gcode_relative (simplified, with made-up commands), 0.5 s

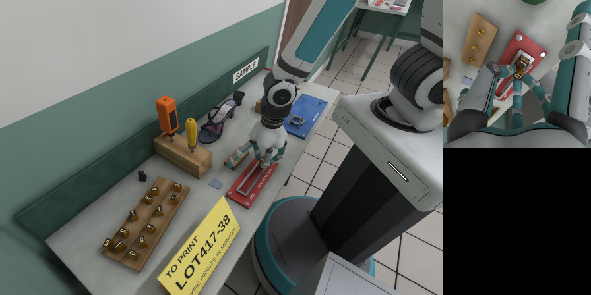R 365 -87 858, -1 0 -100, -36 93 0, 16, tips 0 -17 147, 108 -35 133, 10 14 148, -8 12 146, -104 -34 136. Base. Camera 619 338 1379, -19 -68 -71, -97 23 4

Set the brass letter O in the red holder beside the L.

G91 G1 X-4.1 Y-3.4 Z-2.9 A0.3 B1.2 C2.3 S1.7
